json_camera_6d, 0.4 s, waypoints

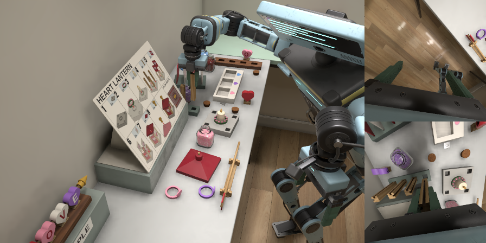R 46 -163 1398, 3 79 61, 95 16 -25, 18. L 300 180 766, 3 79 61, -22 -59 77, 110. Base. Camera 889, -3 -79 -61
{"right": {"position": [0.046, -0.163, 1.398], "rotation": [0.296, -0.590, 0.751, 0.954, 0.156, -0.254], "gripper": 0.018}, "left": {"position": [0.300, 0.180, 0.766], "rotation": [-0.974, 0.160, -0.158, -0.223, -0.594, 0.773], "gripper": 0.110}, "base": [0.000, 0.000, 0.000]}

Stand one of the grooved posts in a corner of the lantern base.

{"right": {"position": [0.047, -0.225, 1.343], "rotation": [0.444, -0.562, 0.698, 0.895, 0.246, -0.371], "gripper": 0.000}, "left": {"position": [0.300, 0.179, 0.766], "rotation": [-0.974, 0.159, -0.158, -0.223, -0.594, 0.773], "gripper": 0.110}, "base": [0.000, 0.000, 0.000]}
